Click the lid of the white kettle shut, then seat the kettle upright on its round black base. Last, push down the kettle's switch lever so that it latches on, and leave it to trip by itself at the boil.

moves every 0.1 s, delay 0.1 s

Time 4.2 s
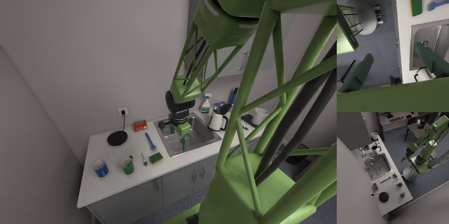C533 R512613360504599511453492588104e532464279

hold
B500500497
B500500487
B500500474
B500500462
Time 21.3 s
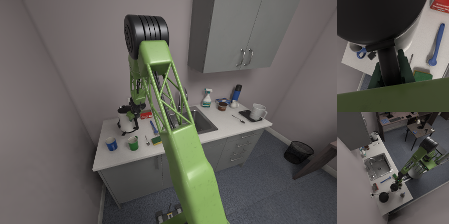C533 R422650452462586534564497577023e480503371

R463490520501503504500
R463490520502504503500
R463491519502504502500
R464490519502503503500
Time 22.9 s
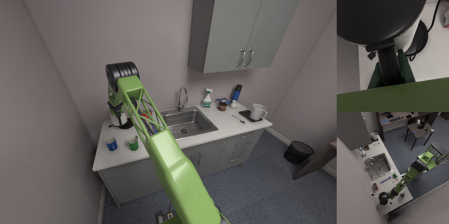C533 R379671491476586546589500546023e447541392

hold
hold
hold
R506496501503503502500
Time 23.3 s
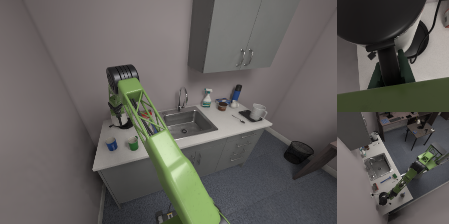C533 R378672494477586546590501544023e446544393

R513497503504507501500
R516497503504507501500
R515497501503505502500
R517497503502503502500
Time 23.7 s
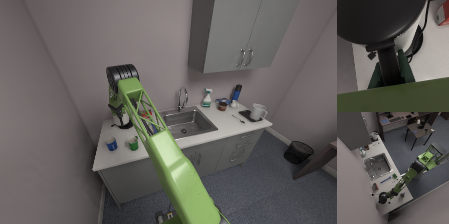C533 R383674494480585549593500537023e448543393

R516495505503502500500
R513494505
R511493504
R507493503
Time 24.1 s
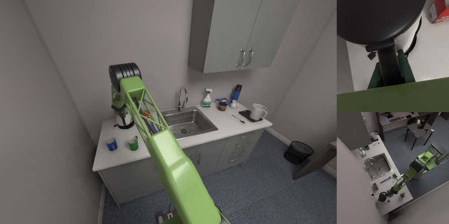C533 R390674495482585549594500535023e451541394

hold
hold
hold
hold
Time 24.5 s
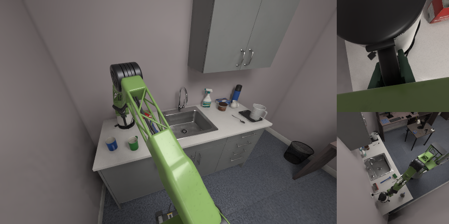C533 R390674495482585549594500535023e451541394

hold
R502494505
R504495506
R503497505502501500500
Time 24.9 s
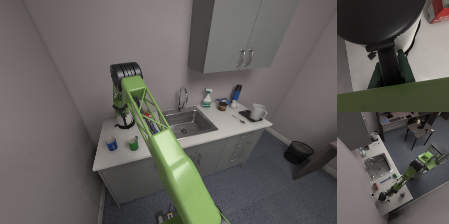C533 R391674495482585549594500535023e451541395

R500499503
R499500503
R501500503
hold
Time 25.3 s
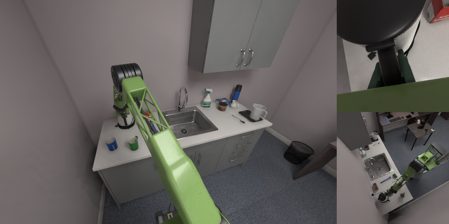C533 R391676496482585549594500534023e451543396

R500496501
hold
hold
R500499503500500500534
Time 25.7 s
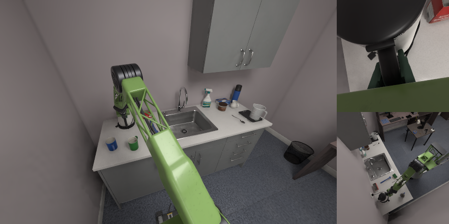C533 R392677496483585549594499534023e450543396

R500498502
hold
R500499499
R500499499
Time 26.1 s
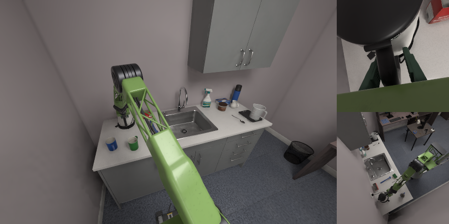C533 R392676497483585549594499534058e450543396

R500496499
R501488496
R503477492
R505463488
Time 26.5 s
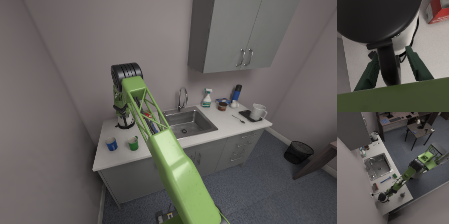C533 R392674496483585549594499534058e451541395

R504456485
R494461482499503500500
R480475481499506500500
R465496484499508499500
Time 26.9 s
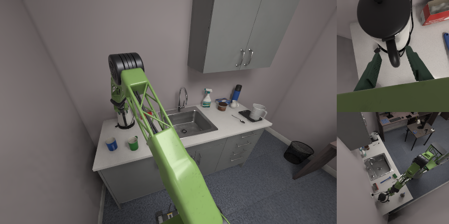C533 R391656489484585550595500532058e452529385

R457513489500509499474
R461529501500507500500
R469540512500504500460
R477545520500501500460
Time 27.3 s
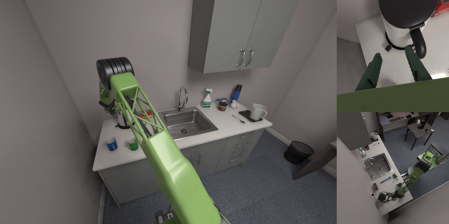C533 R376661486489586551598499522049e442536384

R480547522501500500464
R486547518
R492547512
R497538505
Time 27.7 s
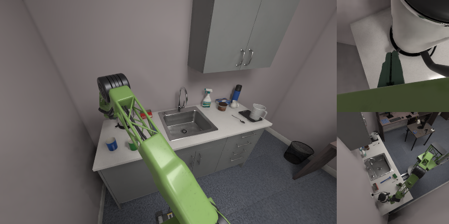C533 R367684494491586551598498520000e432560394

R499526502
R500512500
R500504500
hold
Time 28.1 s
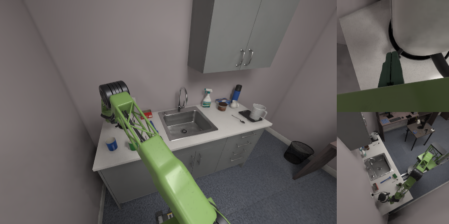C533 R367693495490585551598499521000e431565396

hold
hold
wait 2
R501499501
hold
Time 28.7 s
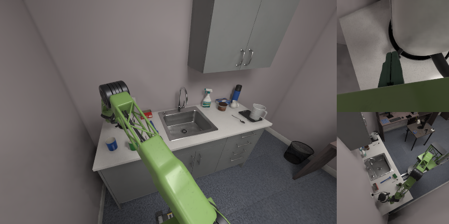C533 R367693495490585551598499521000e431564396

R500500501
hold
hold
R499507499499500501500
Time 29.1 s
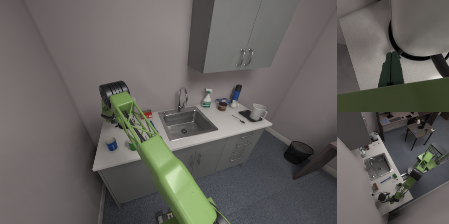C533 R367693496490585551598499521000e431565396

R498515498
R498519499
R498516499
R499512499
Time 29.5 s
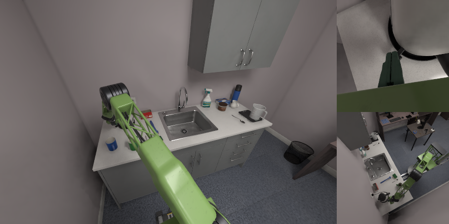C533 R366699495490586550598500521000e430568397

R500510500
R500509500
R500509500
R500506500
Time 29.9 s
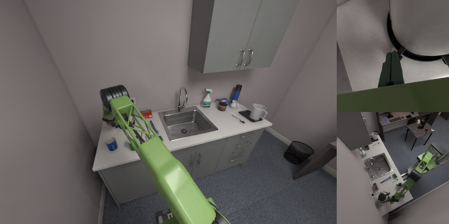C533 R366703495490586550598500521000e429571398

hold
hold
R500492498
R501481495
R502467489500498501500
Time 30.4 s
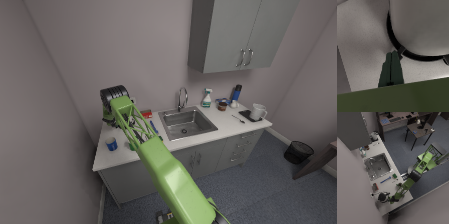C533 R366701494490586550598500521000e429568397

R504460483500495501510
R507460473499492500508
R511464465499489499540
R515468461499487499540
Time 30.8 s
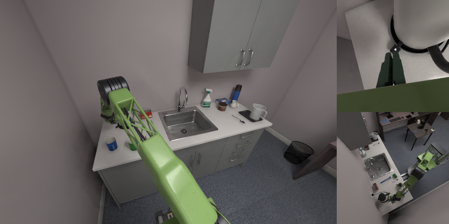C533 R368687487485586550596501527009e433555392

R517471460499487500540
R518474461499488500540
R517476464499489499540
R514482472499491499540
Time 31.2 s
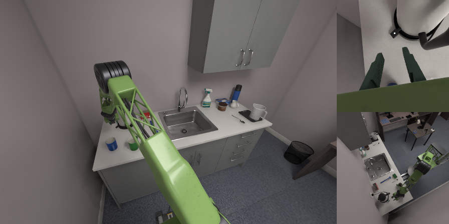C533 R375673469476586545589500546058e443532380

R510488480499494500539
R505496490499497500500
R502499496
hold
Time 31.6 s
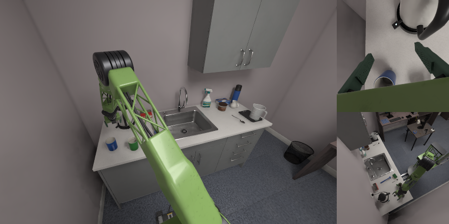C533 R378668462473586543585500553104e446527378

hold
hold
hold
hold
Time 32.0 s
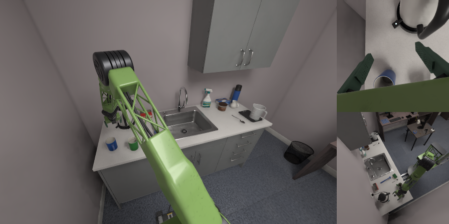C533 R379669462473586542585500553104e446527377

hold
hold
hold
hold
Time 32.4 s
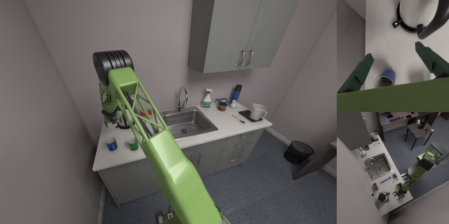C533 R379669462473586542585500553104e446527377

hold
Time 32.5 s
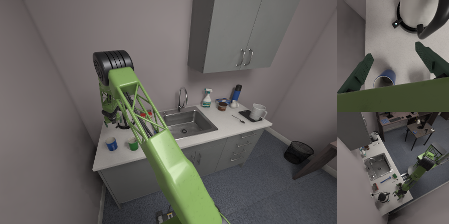C533 R379669462473586542585500553104e446527377

hold
hold
hold
hold
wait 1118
done
